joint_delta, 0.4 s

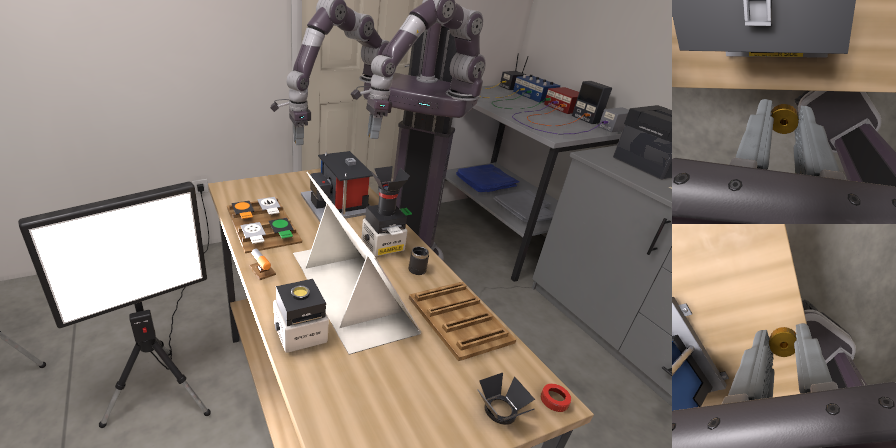R joints 16 48 6 98 0 28 -153, 467 -303 145, -1 1 -100, -68 -74 0, 24. L joints -26 18 38 79 -4 37 160, 465 5 238, 13 -2 -99, -75 -66 -9, 24. Torso joints 816. Base. Camera 1866 627 810, -75 -40 -53, -49 87 4

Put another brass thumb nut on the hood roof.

R501501500499500501499476 L499501499499500501501476 B568607388
